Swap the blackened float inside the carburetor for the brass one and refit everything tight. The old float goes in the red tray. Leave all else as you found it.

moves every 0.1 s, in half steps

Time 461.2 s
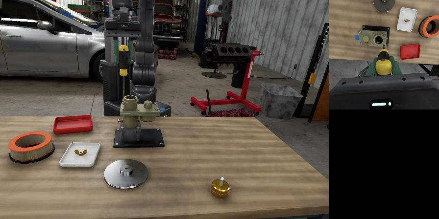C522 R470538446500600499402500482031e481463537

R508504503502614499500
R508504503502614499500
R509504500502614499500
R508504498502614499500
R507504497502614499500
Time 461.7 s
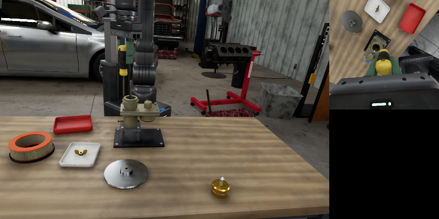C522 R471538446500600499436501577031e481463537

R505504497501606497500
R504504498501568497500
hold
hold
hold
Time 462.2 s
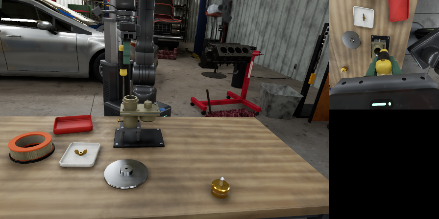C522 R472538445500600499471501596031e481463536

R500504504502454499500
R499504507502408499500
R497502508502388499500
R497502508502386499500
R496502506502386499500
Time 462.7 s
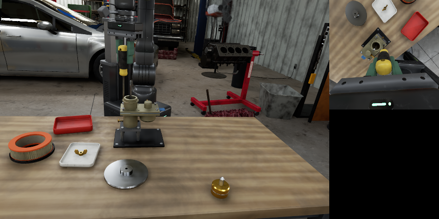C522 R471538446500600499409500542031e481463537

R495502504502386499500
R495502503502384499500
R494502501502384499500
R496502500503386501500
R496502497503386501500
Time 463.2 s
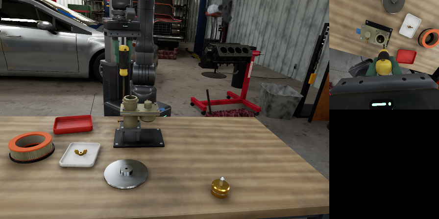C522 R469538446500600500419500442031e481463537

R496504497503386501500
R496504497502386499500
R498504496500384500500
R500504496500384500500
R502504495501386502500
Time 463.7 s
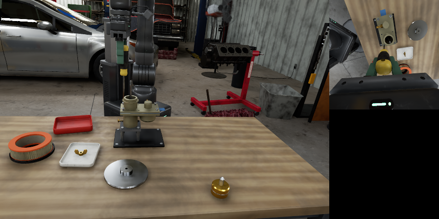C522 R468538444500600500510500401031e481464535

R502504495501386502500
R505504496500386500500
R505504496500386500500
R507504497500386500500
R508502498500392500500
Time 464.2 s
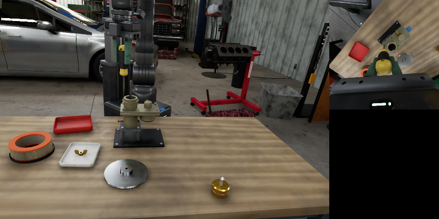C522 R469538443499600500586500450031e481464533

R504496500500432500500
R501490502500482500500
R499490503500542500500
R497494504500588500500
R495498504500610500500
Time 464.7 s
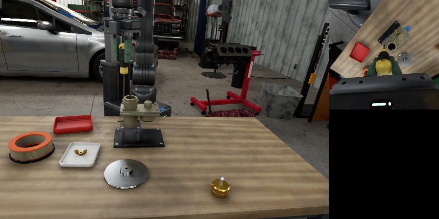C522 R469536443500600500579500438031e481464534

R494498507500614500500
R495498509500616500500
R498498510501616502500
R500500509501614502500
R502500508500614500500
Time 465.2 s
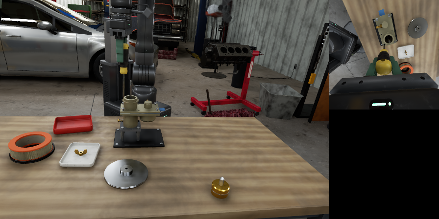C522 R468537445500600501484501401031e481464535

R503498507500616500500
R504498509500616500500
R506498508500614500500
R507498506500614500500
R508500503500616500500
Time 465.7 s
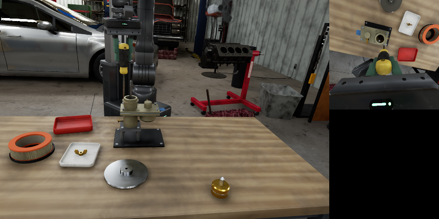C522 R469536446500600501406501467031e481463537

R508500503500616500500
R508498503500614500500
R509498500500614500500
R508500498500616500500
R507500497500616500500
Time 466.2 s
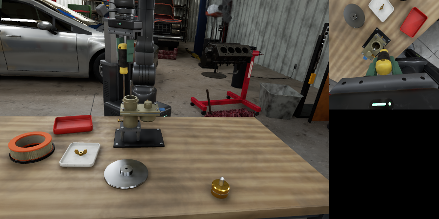C522 R471537446501600500426500567031e481463537

R505498496498616501500
R505498496498614501500
R504498494500614500500
R502500495500608500500
R501506497500568500500
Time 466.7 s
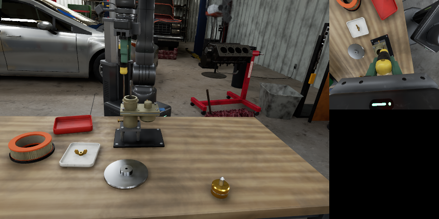C522 R472537444500600500517500598031e481464536

R500512500498524501500
R500508500498504501500
hold
R500510500
hold
R500508500
R500500500
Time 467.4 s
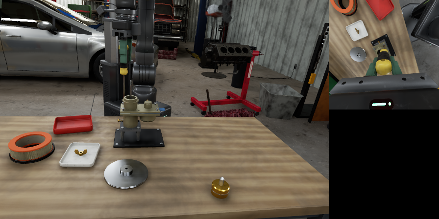C522 R472537445500600499522501598031e481463536

R500494500
R500492500
R501494502500500500500
hold
R501498502
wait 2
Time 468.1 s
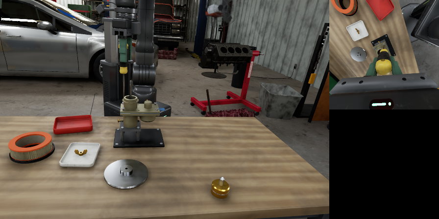C522 R472536444500600499522501598031e481464536

hold
R500502500
R500508500
R501512502500492500500
R502508504500452500500
R502504508500410500500
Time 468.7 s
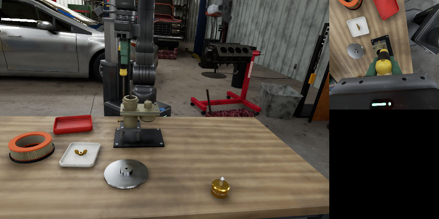C522 R472538445500600500498500600031e481463535

R500502509500390500500
R498502510500384500500
R497502508502384499500
R494502507502384499500
R494502505500384500500
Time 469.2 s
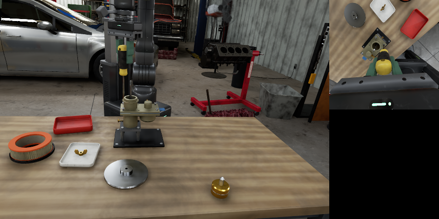C522 R471538446501600500417501556031e481463537

R494502505500384500500
R495502503501384502500
R494502501501384502500
R493502499501384502500
R494502496500384500500
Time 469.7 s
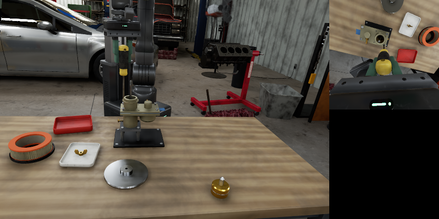C522 R469538446500600500417500444031e481463537

R496502495500384500500
R496502495501384502500
R497502495501384502500
R499502494500384500500
R501502493500384500500
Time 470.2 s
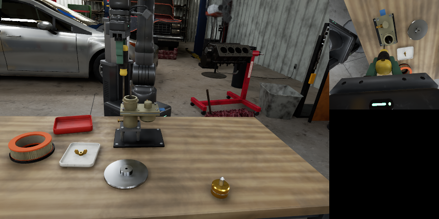C522 R468538444501600500509500400031e481464535

R504502494500384500500
R505502496498384501500
R506502495498384501500
R507502497500384500500
R507502497500392500500
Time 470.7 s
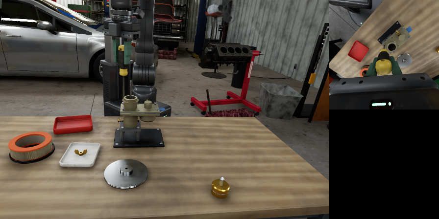C522 R469538443500600500592500460031e481464533

R504502500500432500500
R503502501500474500500
hold
hold
R501476502
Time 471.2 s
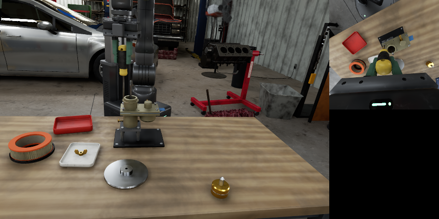C522 R469537443500600501598500480031e481464533

R501448502500504500500
R502430504498516501500
R505434511498530501500
R517470532496542506500
R530512554492548511500
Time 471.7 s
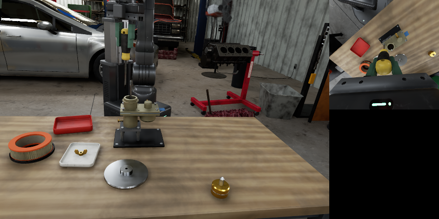C522 R472525447497600498590502457031e481463538

R542544571489550514500
R546560580487554515500
R548572579483556515500
R546580574482558513500
R541592558485562509500
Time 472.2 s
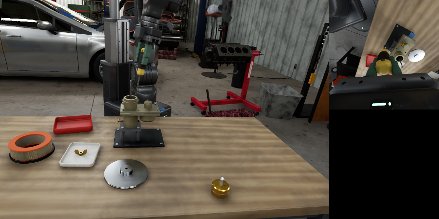C522 R484544467480597490557503418031e475464558

R533602542489566505500
R524606522495568503500
R514602507498562501500
R507580497500544500500
R503554496499524498500
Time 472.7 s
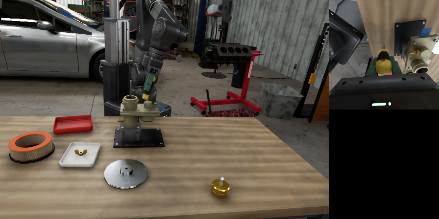C522 R488568470474597498511501401031e479463546

R500526500
R501508502500502500500
hold
R500498500
R504500500499500498507
